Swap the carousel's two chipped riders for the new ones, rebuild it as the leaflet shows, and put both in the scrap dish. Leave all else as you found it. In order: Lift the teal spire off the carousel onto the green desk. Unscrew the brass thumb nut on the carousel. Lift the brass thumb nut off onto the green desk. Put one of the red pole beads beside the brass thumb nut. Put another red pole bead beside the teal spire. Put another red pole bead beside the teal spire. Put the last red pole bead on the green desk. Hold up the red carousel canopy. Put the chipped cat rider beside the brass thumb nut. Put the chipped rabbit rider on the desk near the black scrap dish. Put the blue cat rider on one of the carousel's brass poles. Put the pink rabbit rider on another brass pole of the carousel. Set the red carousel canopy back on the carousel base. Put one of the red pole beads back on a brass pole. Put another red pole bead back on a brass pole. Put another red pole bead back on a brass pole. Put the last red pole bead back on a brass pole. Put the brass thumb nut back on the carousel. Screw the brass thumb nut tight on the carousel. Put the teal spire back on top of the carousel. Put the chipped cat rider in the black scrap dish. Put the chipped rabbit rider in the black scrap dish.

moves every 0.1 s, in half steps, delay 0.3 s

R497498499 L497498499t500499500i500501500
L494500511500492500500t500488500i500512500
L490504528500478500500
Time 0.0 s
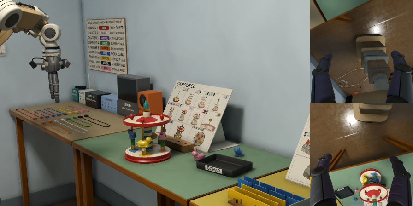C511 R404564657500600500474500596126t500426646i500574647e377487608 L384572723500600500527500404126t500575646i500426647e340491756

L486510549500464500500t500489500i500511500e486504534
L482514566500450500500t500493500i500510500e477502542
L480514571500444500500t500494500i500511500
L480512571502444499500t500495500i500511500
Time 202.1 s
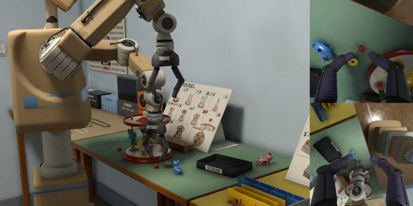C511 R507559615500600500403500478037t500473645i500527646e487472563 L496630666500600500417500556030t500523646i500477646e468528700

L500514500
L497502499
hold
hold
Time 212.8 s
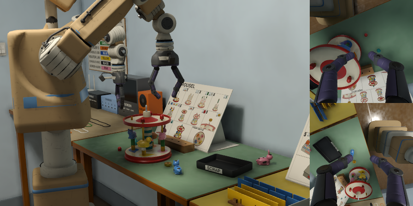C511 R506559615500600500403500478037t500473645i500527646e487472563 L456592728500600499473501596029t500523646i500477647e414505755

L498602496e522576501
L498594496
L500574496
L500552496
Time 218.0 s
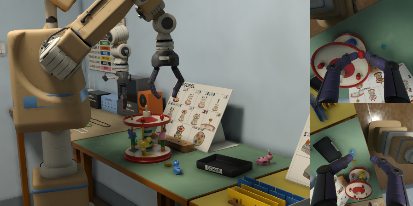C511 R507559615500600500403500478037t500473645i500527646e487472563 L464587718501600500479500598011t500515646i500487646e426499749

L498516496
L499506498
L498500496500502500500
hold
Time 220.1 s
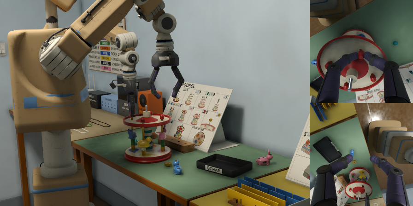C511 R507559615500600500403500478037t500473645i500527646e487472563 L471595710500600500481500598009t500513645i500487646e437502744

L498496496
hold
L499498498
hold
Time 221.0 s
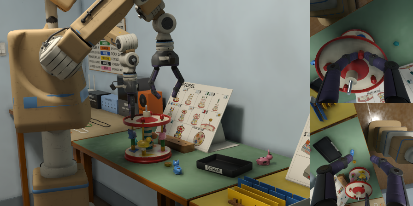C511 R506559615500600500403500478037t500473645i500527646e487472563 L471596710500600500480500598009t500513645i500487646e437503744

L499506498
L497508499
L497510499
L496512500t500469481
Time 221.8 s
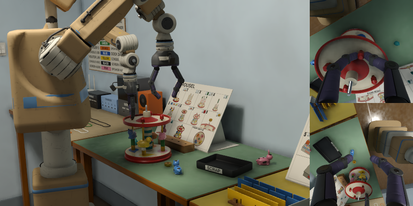C511 R506559615500600500403500478037t500473645i500527646e487472564 L471597710501600500480500598009t500512644i500486646e438504744

L496502500
L496500500
hold
hold
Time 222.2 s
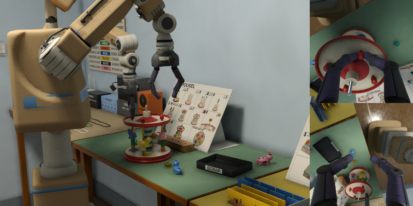C511 R507559615500600500403500478037t500473645i500527646e487472564 L471596710501600500480500598009t500512645i500487646e438504744

hold
L499496498
hold
hold
L497498497
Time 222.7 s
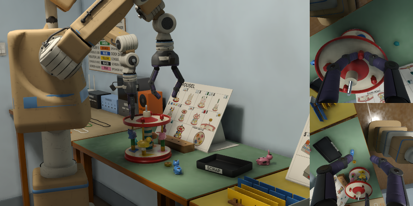C511 R506559615500600500403500478037t500473645i500527646e487472563 L471596710500600500480500598009t500513645i500487646e437504744

Lt500470482i500544469
Lt500486494i500523490
Lt500501500i500500501
Lt500502500i500498500
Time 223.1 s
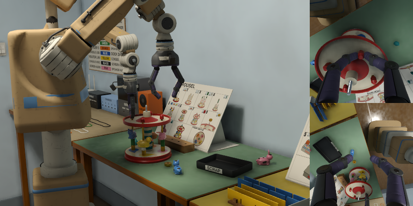C511 R506559615500600500403500478037t500473645i500527646e487472563 L471596710500600500481500598009t500513645i500487646e437503744

Lt500504500i500496500
Lt500507500i500492500
Lt500509500i500491499
Lt500505501i500494500
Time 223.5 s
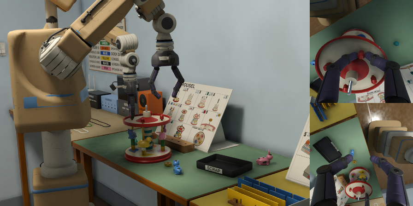C511 R507559615500600500403500478037t500473645i500527646e487472563 L471596710500600500480500598014t500516645i500485647e437503744

Li500498500
L497482497
L497462497
L503454492500492500500
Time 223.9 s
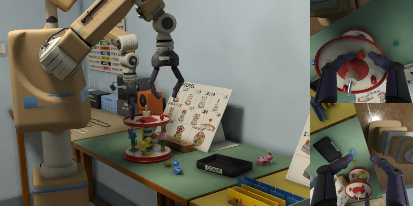C511 R507559615500600500403500478037t500473645i500527646e487472563 L471596710500600500480500598030t500524646i500477646e438503744

L512454482500480500500e506468484
L529462462500464500500e529462462
L551470440500448500500e553470441
L566476425500436500500
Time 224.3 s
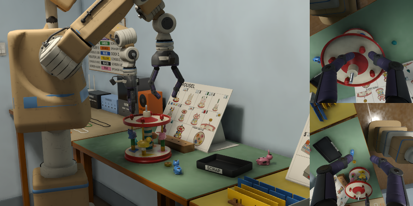C511 R506559615500600500403500478037t500473645i500527646e487472563 L472589709501600500476500597030t500523646i500477646e436500744

L570484419500432500500
L570494419500432500500
L570502419499430498500
L566518425499432498500
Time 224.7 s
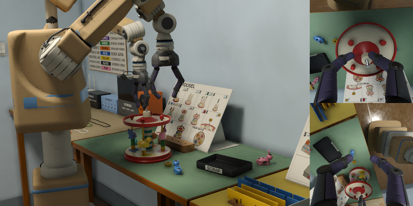C511 R507559615500600500403500478037t500473645i500527646e487472563 L486583694500600501434500575030t500523646i500477646e450494728

L559538430499434498500
L551562440499454498500
L538580456500482496500
L524594475
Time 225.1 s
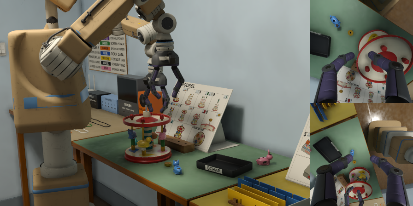C511 R507559615500600500403500478037t500473645i500527646e486472563 L501588677499600500405499532029t500523646i500477646e463501710

L512602486
L503602497499502498500
L498604501
L497588503
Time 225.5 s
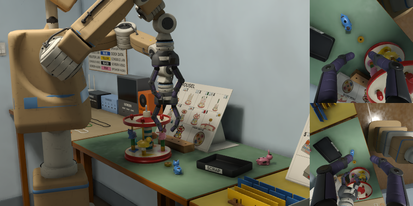C511 R507559615500600500403500478037t500473645i500527646e486472563 L508608670499600500403499524029t500523646i500477646e469515699

L497566503e499544483
L497536503
hold
hold
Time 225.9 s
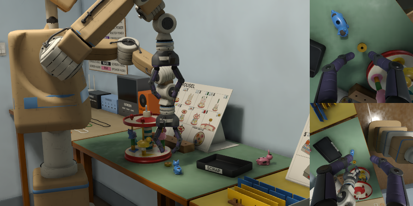C511 R507559615500600500403500478037t500473645i500527646e486472563 L508626670499600500403499524029t500523646i500477646e469527696

hold
L498498501
Lt500502500i500498500
L494512500t500505500i500495500
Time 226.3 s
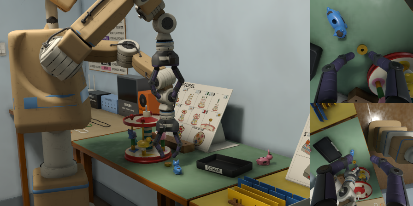C511 R507559615500600500403500478037t500473645i500527646e486472563 L508629670500600500403500524029t500523646i500477646e469529695

L493532503
L494538502
L496530502
L496518502
L497506499
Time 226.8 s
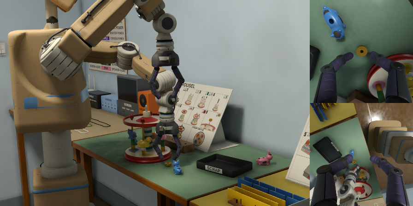C511 R507559615500600500403500478037t500473645i500527646e486472563 L508634670500600500403500524038t500528646i500473646e469534694

hold
hold
hold
hold
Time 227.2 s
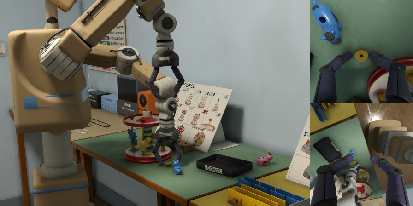C511 R507559615500600500403500478037t500473645i500527646e486472563 L508638670500600500403500524039t500528646i500472646e469536693

L496496502
hold
L496496502
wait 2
Lt500497500i500502500
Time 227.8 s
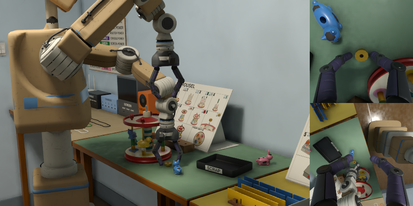C511 R507559615500600500403500478037t500473645i500527646e486472563 L507638670500600500403500524039t500528646i500472646e469536693

Lt500494500i500505500
hold
Lt500494500i500505500
Lt500494500i500505500
Lt500494500i500505500
Lt500498499i500502499
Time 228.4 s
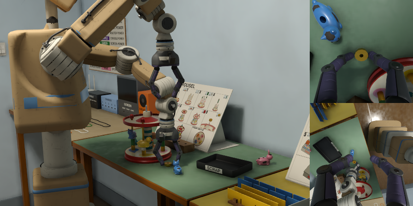C511 R507559615500600500403500478037t500473645i500527646e486472563 L507638671500600500403500524030t500523646i500476646e469536693

Lt500494497i500509497
Lt500490495i500516494
Lt500488495i500518493
Li500518494
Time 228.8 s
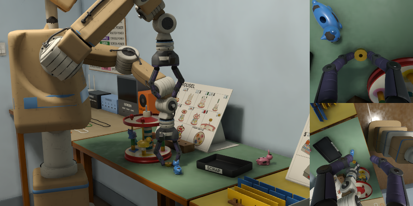C511 R507559615500600500403500478037t500473645i500527646e486472563 L507638671500600500403500524025t500520646i500478647e469536693

Li500518494
L496494502
L496476502500498500500
L496450502500496500500
L496422502500490500500
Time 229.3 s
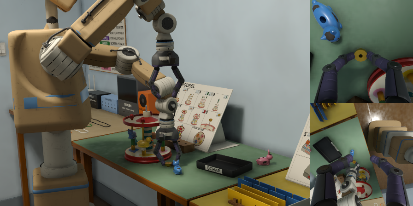C511 R507559615500600500403500478037t500473645i500527646e486472563 L507638671500600500403500524023t500519645i500479646e469536693

L494402502500482500500e504434524
L492394508500478500500
L490388513500478500500
L486388519501478502500
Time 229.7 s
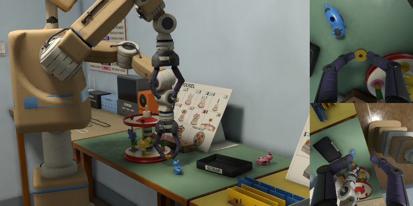C511 R507559615500600500403500478037t500473645i500527646e486472563 L508628671501600500402501521023t500519645i500479646e469529697

L483390522499476503500e484422524
L478398531499478503500e477418527
L473400544501478502500e469422535
L464414559501476502500e459432547
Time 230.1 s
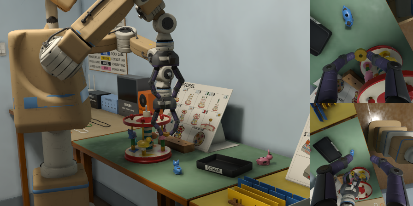C511 R507559615500600500403500478037t500473645i500527646e487472563 L506604673502600500400502504023t500519645i500479646e467514705

L457430572499476503500e451440555
L450448584499478503500e446458564
L446460590501478502500
L452478581501480502500
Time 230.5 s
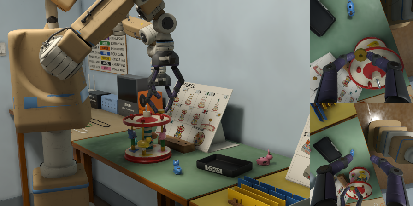C511 R507559615500600500403500478037t500473645i500527646e487472563 L499582685501600500401501485023t500519645i500479646e457493718

L459494567501482502500
L472510542501488502500
L487520516501494502500
L496516502
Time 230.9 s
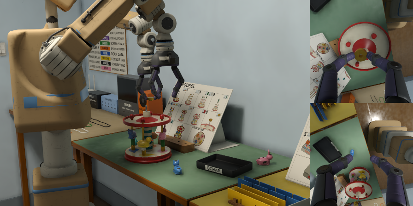C511 R506559615500600500403500478037t500473645i500527646e487472563 L490575701501600500404501472023t500519645i500479646e447490730

L499506498
hold
hold
L497496497
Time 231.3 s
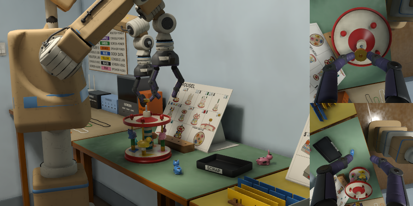C511 R507559615500600500403500478037t500473645i500527646e487472563 L487579707501600500406501466023t500519645i500479646e444493735

hold
hold
L497500497
L496502495
L497502493
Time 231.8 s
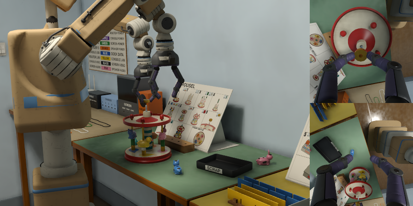C511 R507559615500600500403500478037t500473645i500527646e487472563 L487579707501600500406501466023t500519645i500479646e444493735

L497502493
L498504496
L497506499
L497506497
